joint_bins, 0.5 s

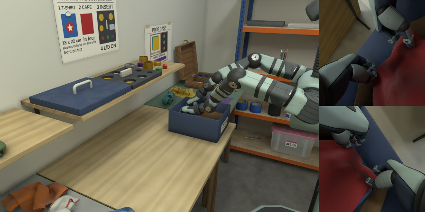R joints 109 4 38 64 28 -9 -27, 663 -64 60, -6 3 -100, 98 20 -5, 0, tips 14 35 103, 18 47 106, 3 47 105, -11 42 102. L joints 109 -2 35 79 30 35 -6, 675 42 64, 43 -2 -90, -90 1 -43, 0, tips 13 -38 102, 18 -49 105, 3 -48 105, -10 -44 102. Torso joints 689. Base. Camera 148 1244 693, 46 -80 -39, -87 -49 0

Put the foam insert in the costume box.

128 128 128 128 128 128 128 70 127 112 131 128 141 130 128 136 129 128 137 128 128 128 128 128 128 128 128 65 127 143 131 128 118 130 128 121 129 128 121 128 128 128 128 128
